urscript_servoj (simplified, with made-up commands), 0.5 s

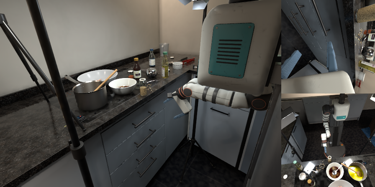R joints -28 3 120 3 -42 93, 391 -229 150, 75 2 -66, 66 -3 75, 96. Torso joints 856. Camera -32 482 598, 59 -68 -42, -77 -63 -7
servoj([-0.4906, 0.0552, 2.0877, 0.0517, -0.7417, 1.6185])
rq_move(1)
set_torso([0.856])

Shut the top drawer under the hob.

servoj([-0.4972, 0.0578, 2.0878, 0.0525, -0.7356, 1.6199])
rq_move(0)
